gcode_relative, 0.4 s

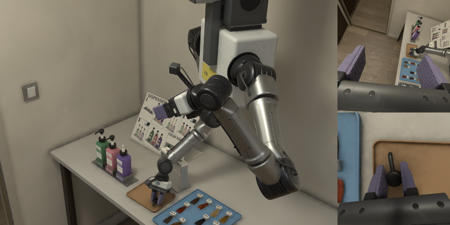R 282 -128 25, 33 30 -90, 66 -75 0, 25. L 389 354 779, 43 -75 -51, -86 -51 3, 94. Base. Camera 743 1351 1313, -29 -84 -46, -95 33 1

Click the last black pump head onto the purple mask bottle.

T1 G91 G1 X3.0 Y-6.3 Z28.5 A0.0 B-0.1 C-1.0 S14.9
